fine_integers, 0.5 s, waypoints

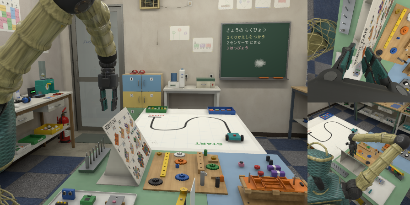R 539 -256 1073, 0 1 -100, 68 -73 -1, 30. Base. Camera -64 -1298 1309, 63 76 -18, 77 -64 -1
53866,-25602,107346,-29091,-11505,-50,2958,0,0,0

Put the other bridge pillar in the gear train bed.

65093,-42627,103005,-29197,-11514,-15,2958,6,4,-2
